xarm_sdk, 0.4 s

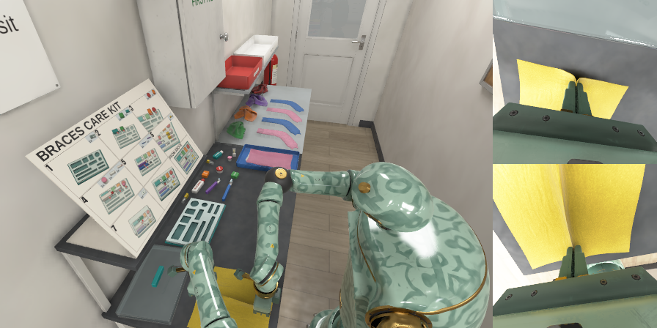R 405 101 24, -1 0 -100, 0 -100 0, 2. L 602 96 24, -2 -2 -100, 2 -100 2, 2. Base. Camera 368 492 887, 19 -78 -60, -97 -24 0
right.set_servo_cartesian([404.6, 101.0, 24.5, 179.9, 0.3, 0.2])
right.set_gripper_position(18)
left.set_servo_cartesian([602.3, 96.2, 23.6, 178.8, 1.0, 1.2])
left.set_gripper_position(18)
base.move(0.0, 0.0, 0.0)

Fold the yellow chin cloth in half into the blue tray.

right.set_servo_cartesian([404.5, 101.0, 59.4, 179.4, 0.4, 0.3])
right.set_gripper_position(0)
left.set_servo_cartesian([601.2, 95.2, 59.5, 178.7, 1.0, 1.2])
left.set_gripper_position(20)
base.move(0.0, 0.1, 0.0)
